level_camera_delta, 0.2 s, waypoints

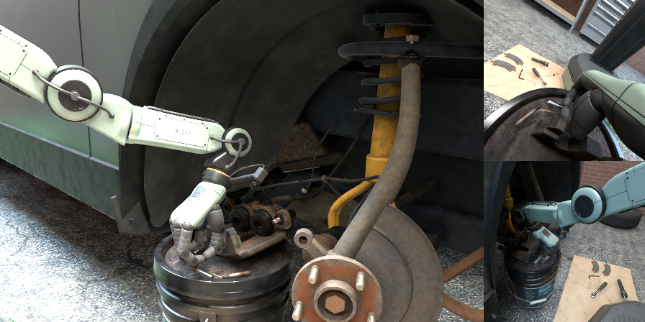R -77 454 925, 10 99 -8, -77 3 -64, 0, tips 22 47 128, 25 66 130, 8 52 84, -13 49 75. Camera 833, 0 25 97, 100 -1 0

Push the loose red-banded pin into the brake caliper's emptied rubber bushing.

R495485494495498504500t500495500i499505501m500499503r500500505
